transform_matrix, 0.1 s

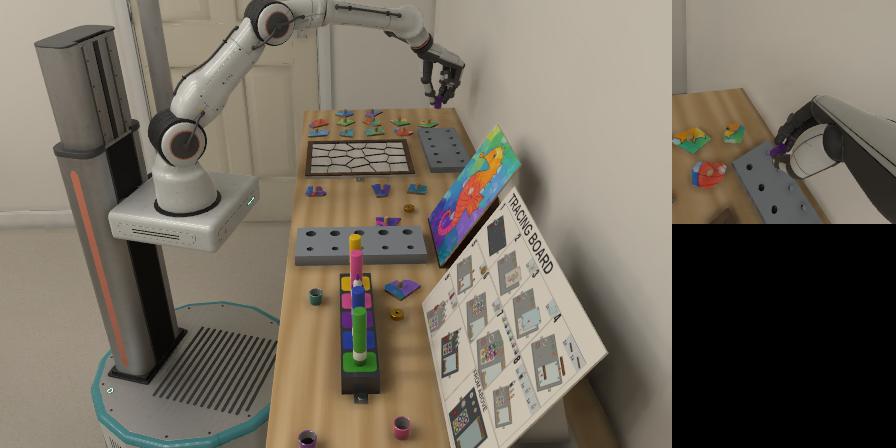R 611 610 136, 3 4 -100, 69 72 5, 13, tips 22 49 176, 34 85 178, 9 83 178, -14 58 83, -30 58 75. Base. Camera 824 -1187 766, -25 82 -52, 96 28 -2
matrix: -0.725 0.689 0.031 0.611 0.689 0.723 0.045 0.610 0.009 0.054 -0.999 0.136; gripper: 0.013; thumb: 0.022 0.049 0.176; index: 0.034 0.085 0.178; middle: 0.009 0.083 0.178; ring: -0.014 0.058 0.083; little: -0.030 0.058 0.075
base: 0.000 0.000 0.000

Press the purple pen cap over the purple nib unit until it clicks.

matrix: -0.708 0.705 0.027 0.610 0.706 0.707 0.040 0.564 0.009 0.048 -0.999 0.182; gripper: 0.000; thumb: 0.023 0.064 0.172; index: 0.033 0.079 0.176; middle: 0.009 0.075 0.175; ring: -0.015 0.060 0.080; little: -0.030 0.059 0.073
